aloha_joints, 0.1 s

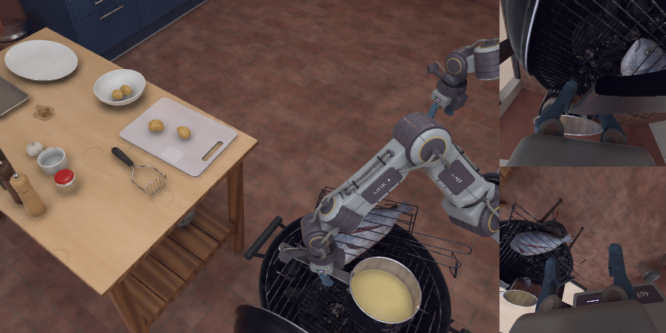R joints 147 -10 72 82 69 -59 4, 307 46 1103, 0 0 -100, 0 -100 0, 72. L joints 152 25 -70 107 -17 -53 -20, 142 522 959, -21 -18 -96, 65 -76 0, 17. Torso joints 451. Base. Camera -163 924 1908, 55 -34 -76, -52 -85 0
[2.649, 0.435, -1.221, 1.876, -0.291, -0.916, -0.355, 0.24, 2.562, -0.168, 1.263, 1.428, 1.213, -1.033, 0.063, 1.00, 0.451, 0.000, 0.000, 0.000]

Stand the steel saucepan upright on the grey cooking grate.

[2.638, 0.441, -1.212, 1.848, -0.288, -0.959, -0.348, 0.00, 2.562, -0.173, 1.260, 1.422, 1.211, -1.035, 0.062, 1.00, 0.451, -0.006, -0.004, 0.002]
